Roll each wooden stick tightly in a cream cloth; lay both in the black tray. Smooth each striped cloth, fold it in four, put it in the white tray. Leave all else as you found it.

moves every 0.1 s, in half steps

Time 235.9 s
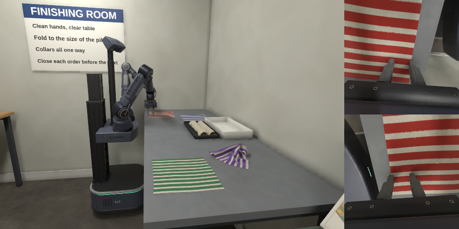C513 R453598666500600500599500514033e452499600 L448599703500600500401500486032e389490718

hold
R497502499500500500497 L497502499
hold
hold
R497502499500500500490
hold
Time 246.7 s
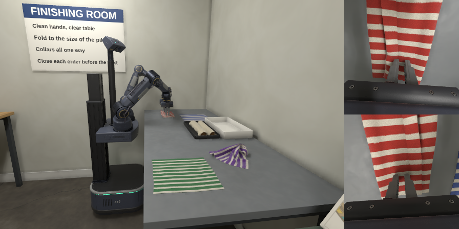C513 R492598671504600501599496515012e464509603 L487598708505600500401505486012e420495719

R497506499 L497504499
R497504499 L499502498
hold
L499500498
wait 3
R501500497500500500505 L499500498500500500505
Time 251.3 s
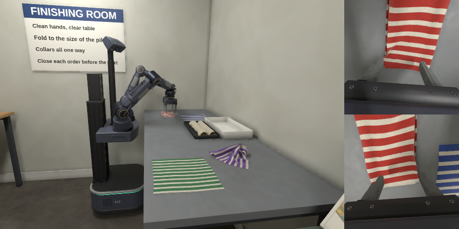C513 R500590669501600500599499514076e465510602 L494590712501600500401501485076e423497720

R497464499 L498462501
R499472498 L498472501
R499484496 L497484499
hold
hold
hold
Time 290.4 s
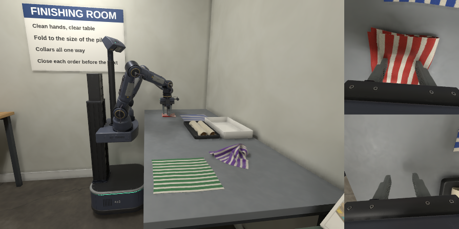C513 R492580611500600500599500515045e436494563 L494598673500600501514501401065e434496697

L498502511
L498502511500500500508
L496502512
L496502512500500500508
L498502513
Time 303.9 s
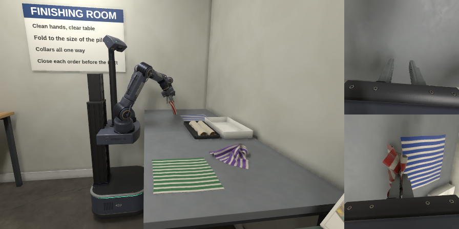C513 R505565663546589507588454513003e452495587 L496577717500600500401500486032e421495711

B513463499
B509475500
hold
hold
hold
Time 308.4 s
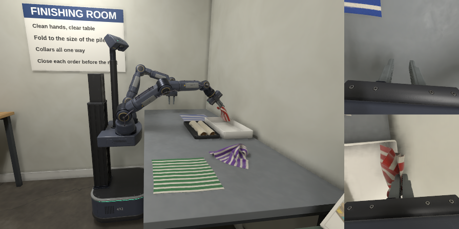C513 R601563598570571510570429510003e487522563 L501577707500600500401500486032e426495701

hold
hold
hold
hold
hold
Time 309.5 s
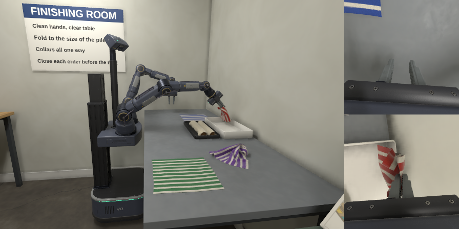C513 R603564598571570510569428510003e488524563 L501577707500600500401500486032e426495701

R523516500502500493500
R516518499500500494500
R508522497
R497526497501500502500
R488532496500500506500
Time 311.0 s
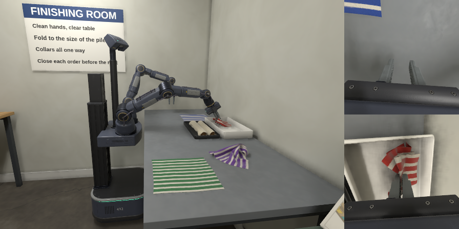C513 R593587596553585508584447512003e490528561 L501577707500600500401500486032e426494701

R475522496497500516500
R475518496498500511500
R478516497499500509500
R482514496498500507500
R484510497499500504500
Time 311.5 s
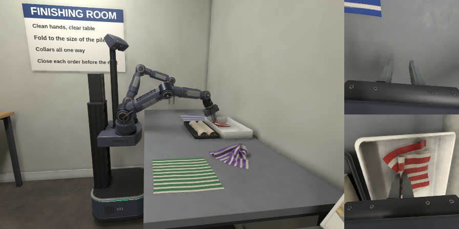C513 R588592595544590506589456513003e491529560 L501577707500600500401500486032e426494701

R487508498499500504500
hold
R496500499
hold
hold
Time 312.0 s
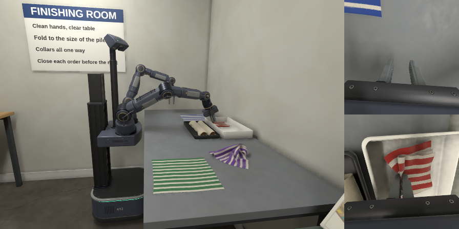C513 R586594595542591506590458513003e490528560 L501577707500600500401500486032e426494701

hold
R497498499500500500510
R496498499501500502516
R493496498
R493496498499500504523
R494496500
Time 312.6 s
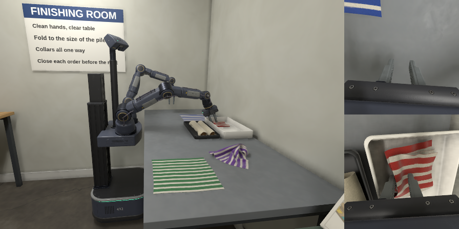C513 R585593594540592506591460513026e490528560 L501577707500600500401500486032e426494701

R494498502499500503500
hold
hold
hold
R497490497
R495482498501500497503
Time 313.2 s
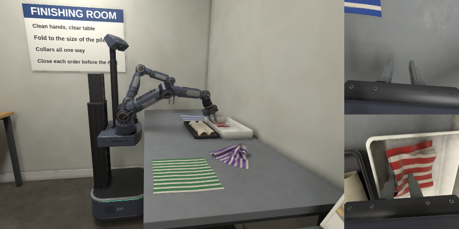C513 R584592594539592505591461513026e490528560 L501577707500600500401500486032e426494701

R493474498
R493470498501500497504
R489466499
R487462498500500500500
R481458500499500503500
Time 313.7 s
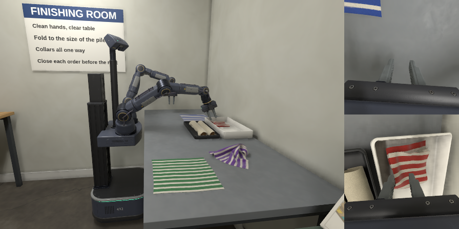C513 R582585594540591506590459513030e487523559 L501577707500600500401500486032e426494701

R477452501499500504500
R475456502499500504500
R479466501499500504500
R487482500
R496494499
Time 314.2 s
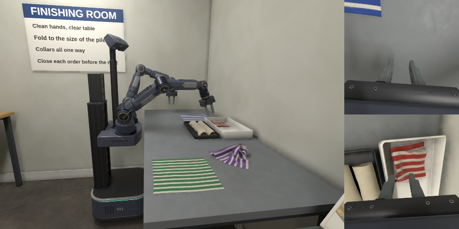C513 R578575595537593506592463513030e484519559 L501577707500600500401500486032e426494701

hold
hold
R484498510499500503503 L505500490
R470498523498500507500 L513502481500500500503
R458498533499500509500 L518502473
R452498538499500511505 L521502468
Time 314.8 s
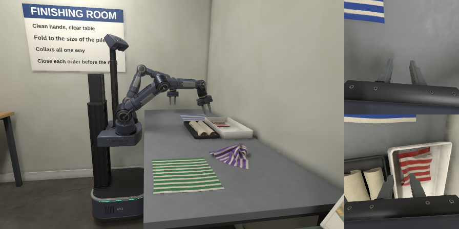C513 R571575600532595505594467514035e483517560 L504577702500600500401500486035e429495700

R445498542498500513500 L522504465
R442498547498500513500 L524504464
R442498547498500511500 L526504464
R444500547498500511500 L526506464
R441502550498500513500 L525508462
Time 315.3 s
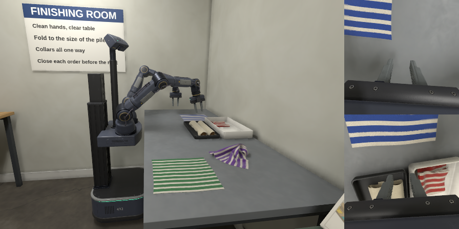C513 R556575613521598503597479514035e480513565 L512579693500600500401500486035e436497698

R443506551500500513500 L525510462
R442514558499500511500e503504520 L524512460499500498500
R438520561498500511500e505506526 L526516459
R438526561498500511500 L527518461
R443526557499500511500 L523520463
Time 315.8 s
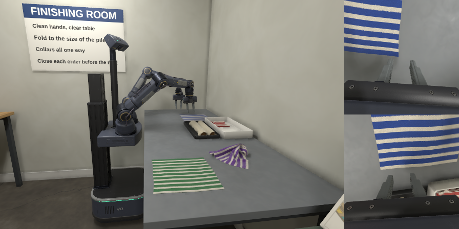C513 R540581629511599501598489514035e480513572 L519584682500600500401500486035e444500695

R450530551499500511500 L520520466499500498500
R459528539499500509500 L518520471
R471528527 L513520477501500497500
R481528517501500504500 L511522482
R486528509501500504500 L507524485
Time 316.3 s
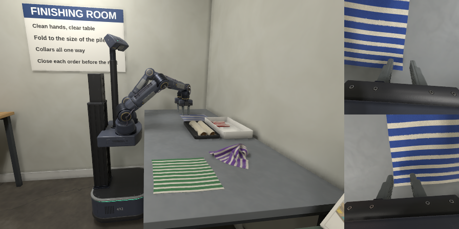C513 R532588638505600501599495514035e481514577 L523589676502600501401502486035e450503691

R487528506 L507524489
R489530506499500503500 L505526490499500498500
R493528504 L504524492
R495524504 L502522493
R494516502 L500514494
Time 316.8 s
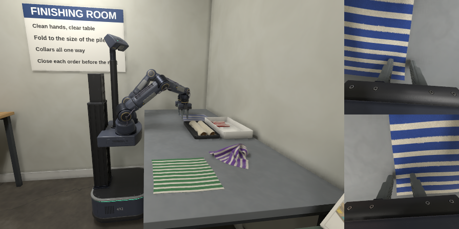C513 R530596639503600500599497514035e483517579 L525597673502600500401502486035e454505690

R496508499 L499506496
hold
hold
hold
R498502501501500502500 L500502500
R498506501 L500506500
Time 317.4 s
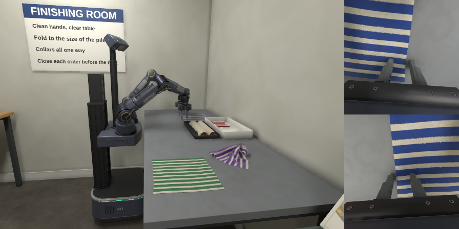C513 R530598639502600500599498514035e483517579 L525598673502600500401502486035e454506690

R497506499 L500506500
R497504499 L497504499
L497504499
R497502499
hold
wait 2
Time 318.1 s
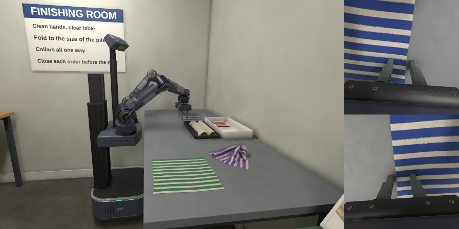C513 R530599639502600500599498514035e483518579 L525599673503600500401503486035e455506690

R500502500500498500496 L500500500500500500496
R502502499500500500491 L502500499500500500492
R504502499500500500500 L504500499
R504502501500500500488 L504500499500500500494
R504502501 L504500499
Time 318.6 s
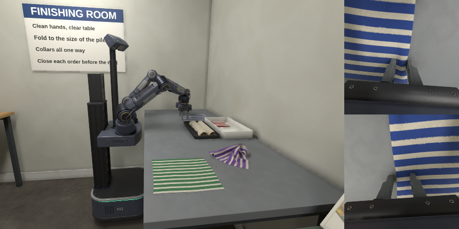C513 R531599640503600501599497514035e484518579 L526599673503600500401503486023e456507690

R504500499499500498484 L503500501501500497495
R504500499 L503500501
R504500499499500498480 L503500501500500500497
R504502501 L504500499500500500500
R502500499502500499490 L502500499501500497496
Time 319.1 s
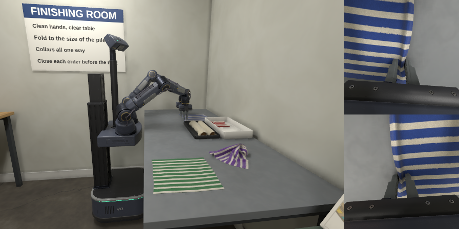C513 R532599640504600500599496514011e484518580 L527599673504600501401504486011e456507690

R502500499501500497500 L502500499
R502502499501500497497 L502500499499500498497
R502500499499500498500 L504500501499500498500
R502500499499500498497 L503500501501500497497
R502502499 L503500501
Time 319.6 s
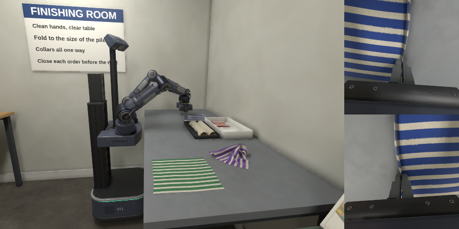C513 R533599640506600501599494514002e484518580 L528599674506600501401506486002e456507690

R502500499500500500505 L502500499499500498505
R502500499500500500500 L502500499
hold
hold
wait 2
R497498499 L497496499501500502500
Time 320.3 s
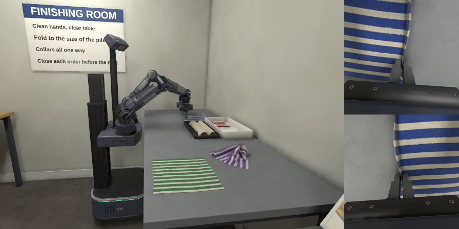C513 R533599640506600501599494514005e484519580 L529599674506600501401506486005e456507690

R496494499501500502500 L496492499
R493490498499500504500 L493490498499500503500
R491488499 L489488498499500503500
R487488498501500502500 L484490497501500502500
R480490496499500503500 L479492494501500502500
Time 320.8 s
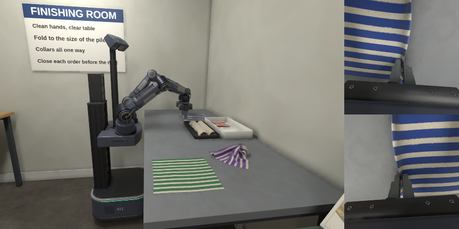C513 R532597640503600501599497514005e483518579 L527597673504600500401504486005e455506690

R471494495499500503500 L471492495499500504500
R465496495 L465494495
R461494492501500502500 L462494494
R460494495501500504500 L462496494501500502500
R466496495 L469496496
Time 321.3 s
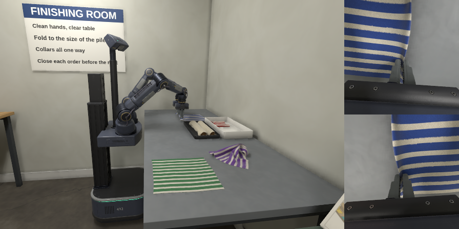C513 R523595638501600501599499514005e480513576 L518596672501600500401501486005e449502691

R475496496499500503500 L475496496499500503500
R486496496 L484498497
hold
hold
hold
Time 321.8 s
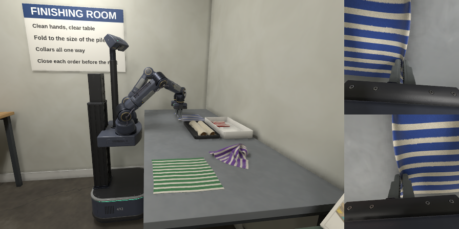C513 R520595638500600500599500514005e479512575 L515595672500600500401500486005e447501691

R484500497 L484498497
R469500496 L471498495
R458500493 L459498493
R453500493 L453502491
R446500491 L446502491
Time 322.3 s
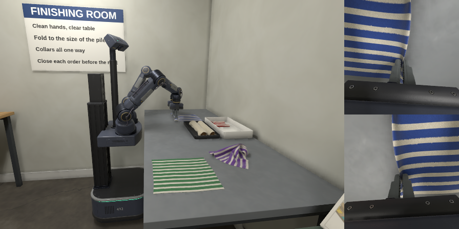C513 R511596637500600500599500514005e475508573 L507596670500600500401500486005e442498692

R444500492 L444500492
R444502490 L442500492
R444502492 L444500492
R449498492 L449498492
R453498493 L453498491
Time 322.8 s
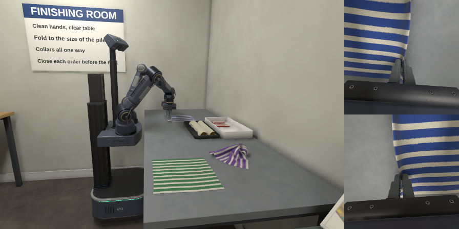C513 R496596634500600500599500514005e469503570 L491596668500600500401500486005e432494693

R453498493e485490488 L453500491
R453498493e485490488 L453500493
R453500491e484488491 L453498493
R453498493 L455498492
R460498495 L459498493
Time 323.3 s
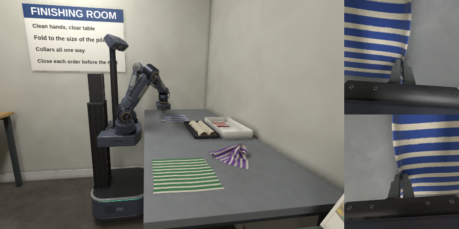C513 R483596633500600500599500514005e464499567 L479596666500600500401500486005e423491694

R462500494 L462498494
R469500496 L469498496
R475500496 L475500496
R486498496 L486500496
hold
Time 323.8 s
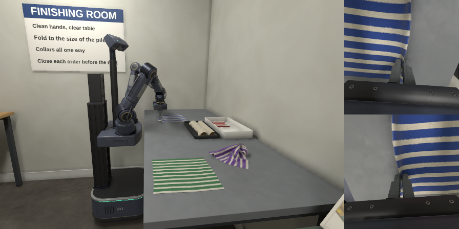C513 R477596632500600500599500514005e461497566 L473596665500600500401500486005e417490695

hold
hold
R502494499 L502492499
R506486500 L506486500
R511480501 L508480499500498500500
R513476500 L511476501
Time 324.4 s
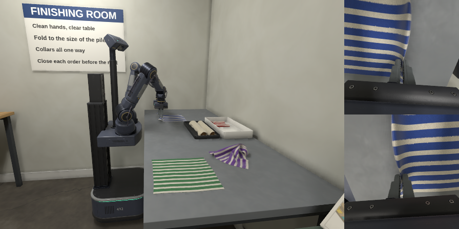C513 R479593632500600500599500514005e461497566 L474593665500600500401500485005e417490695

R517474501 L517474501501500502500
R522474503499500504500 L522474503500500506500
R529472505499500509500 L529472505499500509500
R535470505498500511500 L535472505498500511500
R535476505498500513500 L537476504499500511500
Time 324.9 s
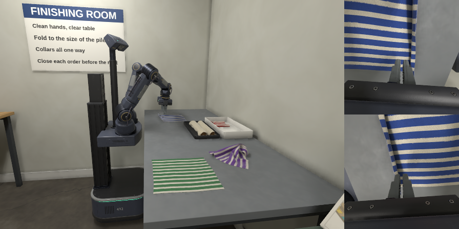C513 R487585633493600499599507514005e463499565 L482586667493600499401493485005e421491694

R537482504498500511500 L538480506499500511500
R540484505498500511500 L540484505498500511500
R540486505499500511500 L540486505498500511500
R540490505499500511500 L540490505499500511500
R540492505498500511500 L540492505499500511500
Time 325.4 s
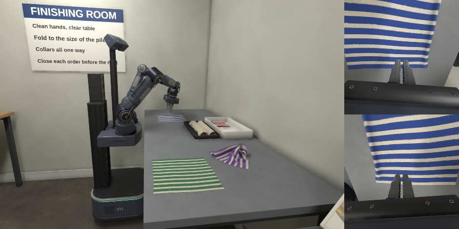C513 R498582635482598498597519514005e471504569 L494582668482598497403482485005e434494693

R542498505498500511500 L542498507498500511500
R544502506498500511500 L542502507498500513500
R542506507498500511500 L542506507498500513500
R540510505498500511500 L542510505498500511500
R537512504499500511500 L539512504499500511500
